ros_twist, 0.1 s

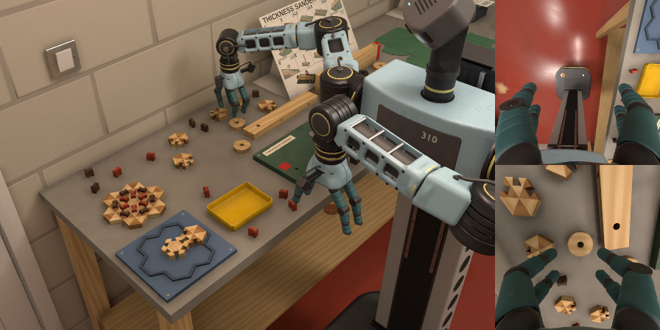R 29 -680 80, 0 0 -100, 15 99 0, 56, tips 19 -36 131, 19 36 131, -19 36 131, -19 -36 131. L 344 -51 245, 0 0 -100, 0 -100 0, 112, tips 19 66 131, 19 -66 131, -19 -66 131, -19 66 131. Base. Camera 1018 439 1001, -54 -58 -61, -71 70 -3

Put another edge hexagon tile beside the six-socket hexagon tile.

right_twist: {linear: {x: -0.189, y: -0.140, z: -0.010}, angular: {x: 0.01, y: -0.05, z: -0.15}}
right_gripper: {position: 0.056}
right_thumb: {thumb_x: 0.000, thumb_y: 0.000, thumb_z: 0.000}
right_index: {index_x: 0.000, index_y: 0.000, index_z: 0.000}
right_middle: {middle_x: 0.000, middle_y: 0.000, middle_z: 0.000}
right_ring: {ring_x: 0.000, ring_y: 0.000, ring_z: 0.000}
left_twist: {linear: {x: 0.000, y: 0.000, z: 0.000}, angular: {x: 0.00, y: 0.00, z: 0.00}}
left_gripper: {position: 0.112}
left_thumb: {thumb_x: 0.000, thumb_y: 0.000, thumb_z: 0.000}
left_index: {index_x: 0.000, index_y: 0.000, index_z: 0.000}
left_middle: {middle_x: 0.000, middle_y: 0.000, middle_z: 0.000}
left_ring: {ring_x: 0.000, ring_y: 0.000, ring_z: 0.000}
cmd_vel: {linear: {x: 0.000, y: 0.000}, angular: {z: 0.00}}
